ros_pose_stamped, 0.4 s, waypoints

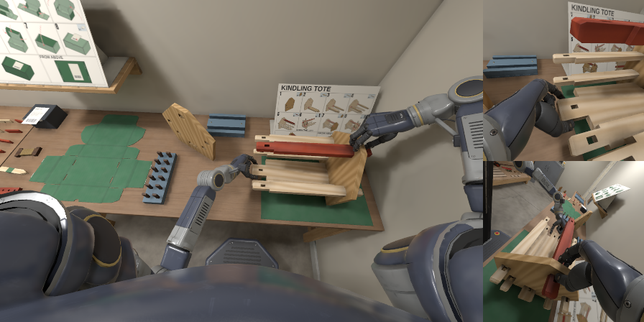R 445 -359 1137, 0 12 -99, 4 99 12, 12, tips 16 33 124, 26 60 126, 7 60 126, -10 42 56, -22 42 51. L 437 -35 946, 2 -68 -74, -100 -4 1, 28, tips 15 -17 124, 17 -75 126, 6 -45 62, -10 -43 56, -22 -41 51. Base. Head 4 60. Camera 102 0 1604, 50 3 -87, 6 -100 0
right_pose: {position: {x: 0.4448, y: -0.3586, z: 1.1372}, orientation: {x: -0.018, y: -0.998, z: -0.058, w: 0.003}}
right_gripper: {position: 0.0120}
right_thumb: {thumb_x: 0.0159, thumb_y: 0.0330, thumb_z: 0.1243}
right_index: {index_x: 0.0258, index_y: 0.0599, index_z: 0.1255}
right_middle: {middle_x: 0.0071, middle_y: 0.0602, middle_z: 0.1257}
right_ring: {ring_x: -0.0098, ring_y: 0.0424, ring_z: 0.0558}
right_little: {little_x: -0.0217, little_y: 0.0415, little_z: 0.0512}
left_pose: {position: {x: 0.4368, y: -0.0349, z: 0.9461}, orientation: {x: 0.673, y: -0.645, z: 0.258, w: 0.255}}
left_gripper: {position: 0.0283}
left_thumb: {thumb_x: 0.0151, thumb_y: -0.0167, thumb_z: 0.1244}
left_index: {index_x: 0.0168, index_y: -0.0749, index_z: 0.1255}
left_middle: {middle_x: 0.0064, middle_y: -0.0451, middle_z: 0.0623}
left_ring: {ring_x: -0.0101, ring_y: -0.0432, ring_z: 0.0558}
left_little: {little_x: -0.0218, little_y: -0.0413, little_z: 0.0511}
base: {forward: 0.0000, left: 0.0000, turn_left: 0.000}
head: {pan: 0.061, tilt: 1.048}

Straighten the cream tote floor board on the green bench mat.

right_pose: {position: {x: 0.4442, y: -0.3554, z: 1.1402}, orientation: {x: -0.018, y: -0.998, z: -0.057, w: 0.003}}
right_gripper: {position: 0.0005}
right_thumb: {thumb_x: 0.0192, thumb_y: 0.0635, thumb_z: 0.1109}
right_index: {index_x: 0.0209, index_y: 0.0432, index_z: 0.1185}
right_middle: {middle_x: 0.0054, middle_y: 0.0454, middle_z: 0.1173}
right_ring: {ring_x: -0.0099, ring_y: 0.0426, ring_z: 0.0555}
right_little: {little_x: -0.0212, little_y: 0.0411, little_z: 0.0516}
left_pose: {position: {x: 0.4364, y: -0.0305, z: 0.9462}, orientation: {x: 0.670, y: -0.647, z: 0.260, w: 0.254}}
left_gripper: {position: 0.0133}
left_thumb: {thumb_x: 0.0152, thumb_y: -0.0505, thumb_z: 0.1145}
left_index: {index_x: 0.0194, index_y: -0.0420, index_z: 0.1152}
left_middle: {middle_x: 0.0064, middle_y: -0.0451, middle_z: 0.0622}
left_ring: {ring_x: -0.0102, ring_y: -0.0435, ring_z: 0.0555}
left_little: {little_x: -0.0212, little_y: -0.0406, little_z: 0.0512}
base: {forward: 0.0000, left: 0.0001, turn_left: 0.000}
head: {pan: 0.058, tilt: 1.047}
